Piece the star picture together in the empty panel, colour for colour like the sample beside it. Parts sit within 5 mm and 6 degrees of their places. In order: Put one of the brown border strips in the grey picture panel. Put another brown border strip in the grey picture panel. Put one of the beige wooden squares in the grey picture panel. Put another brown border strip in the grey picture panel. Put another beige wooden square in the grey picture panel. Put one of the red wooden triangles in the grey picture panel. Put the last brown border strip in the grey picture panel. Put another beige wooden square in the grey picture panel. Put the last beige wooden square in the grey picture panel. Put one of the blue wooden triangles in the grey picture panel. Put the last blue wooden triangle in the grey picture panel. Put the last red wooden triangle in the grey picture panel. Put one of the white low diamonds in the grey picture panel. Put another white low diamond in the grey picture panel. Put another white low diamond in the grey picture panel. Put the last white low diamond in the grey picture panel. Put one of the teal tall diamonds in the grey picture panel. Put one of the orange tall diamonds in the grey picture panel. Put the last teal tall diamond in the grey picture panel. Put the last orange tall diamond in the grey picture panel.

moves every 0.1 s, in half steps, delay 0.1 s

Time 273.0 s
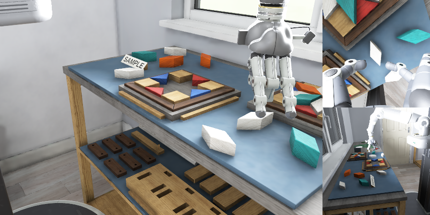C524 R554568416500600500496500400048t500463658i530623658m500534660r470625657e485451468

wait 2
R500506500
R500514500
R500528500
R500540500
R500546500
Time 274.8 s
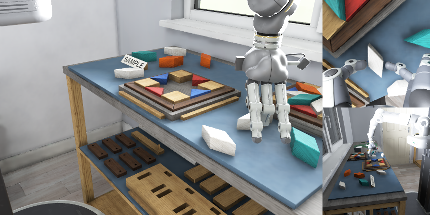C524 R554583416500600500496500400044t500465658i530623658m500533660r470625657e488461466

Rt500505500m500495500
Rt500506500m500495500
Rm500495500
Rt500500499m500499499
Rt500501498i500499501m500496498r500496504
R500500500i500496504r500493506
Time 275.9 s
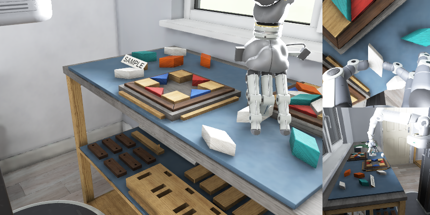C524 R553576417500600500497500400033t500470658i530614665m500526660r470614666e486457468

R442442549500478500500i500495503r500499501
R425458566501472502500i500495503r500501499
R414474575500468503500i500494504r500501499
R411488577500464503500
R411496577500464503500e439446543
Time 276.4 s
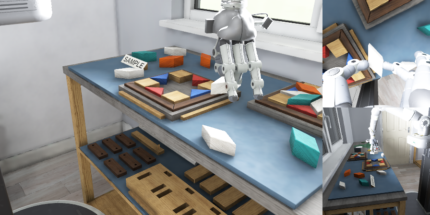C524 R534564433501600500521500402033t500470658i530607670m500526660r470611668e473436479

R410502576500466503500
R410508576498466501500
R416514571500468500500
R423518564501470502500
R439518551500476503500
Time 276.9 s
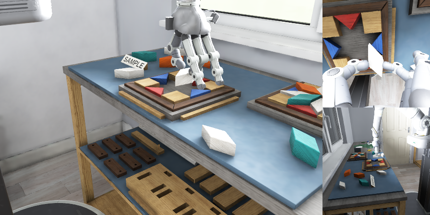C524 R511566453501600500551499414033t500470658i530605671m500526660r470610669e457422488

R456514537500484503500
R474510522501490502500
R489506509
R497504503
R500504503
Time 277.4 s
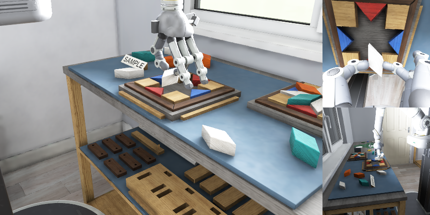C524 R502569460500600500561500420033t500470658i530605671m500526660r470610669e453419489

hold
hold
R500500497
hold
R500500500
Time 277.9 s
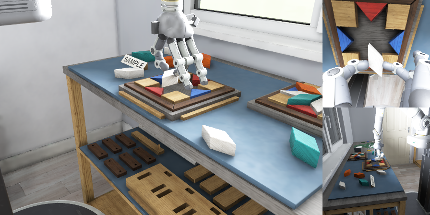C524 R502569460500600500560500420033t500470658i530605671m500526660r470610669e453419490

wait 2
R500508500499500498500
R500516500497500497500
R500522500
R498524501
R500524500
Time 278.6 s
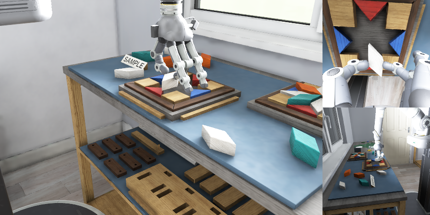C524 R502573460501600499560499420033t500470658i530605671m500526660r470610669e455422490

R502522499
R499522498
R497518497e511514504
R498514494e507510502
R497508497e506506498
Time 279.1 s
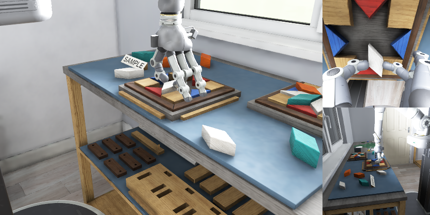C524 R502578460501600499560499420033t500470658i530605671m500526660r470610669e458425490

R497504497
R497502497
R497502497
hold
hold
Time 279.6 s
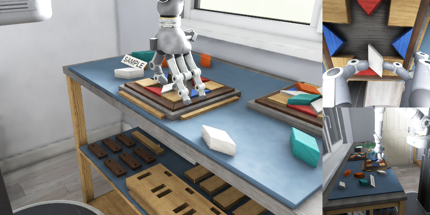C524 R501580459501600499560499420033t500470658i530605671m500526660r470610669e459426490

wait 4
Rt500502500
Rt500501500m500498499r500502499
Rt500499500m500501500r500501500
R500502500t500498500m500502500
Rt500497500m500504500
Rt500495500m500505500
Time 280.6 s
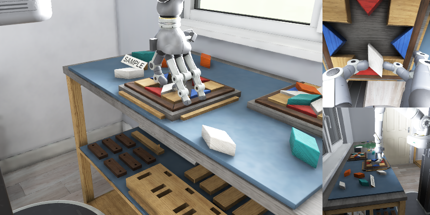C524 R501580459501600499560499420036t500468658i530605671m500528660r470610669e460426490

Rt500495500i500507495m500507500r500506496
Ri500513491r500507494
Ri500515490r500507495
Ri500511492r500510492
Ri500507494r500508493
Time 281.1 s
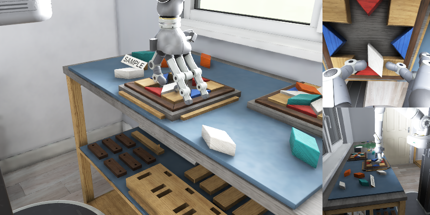C524 R501580459501600499560499420047t500464658i530619662m500534660r470617663e460426490

Rr500505495
Rr500503497
hold
R500492500i500501499
R498484501
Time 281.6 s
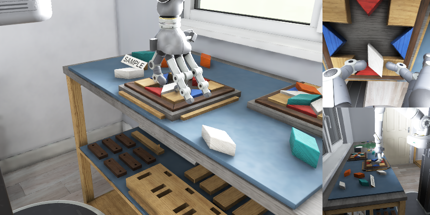C524 R501580459501600499560499420048t500463658i530624657m500534660r470621660e460426490

R492472512500506500500r500505496
R481462527500514500500
R464458551500528500500r500502498
R447462576501540502500
R437470592500548503500
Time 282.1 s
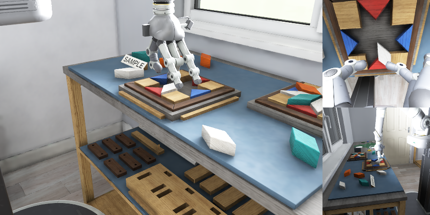C524 R496571467501600500547499412048t500463658i530624657m500535660r470625657e450420494

R435476597500552503500
R435482597500552500500
R432490599500552500500
R432498596501550502500
R437506592501550502500e407522544
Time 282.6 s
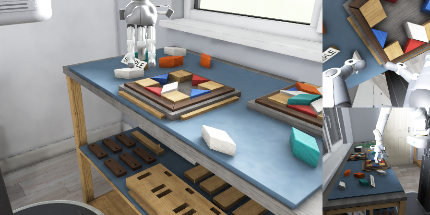C524 R477566494500600499500499400048t500463658i530624657m500535660r470624657e421418510

R448510578503542500500e422526537
R459512560503532500500e442520525
R474510537501520502500
R489506517501510502500
R496502508
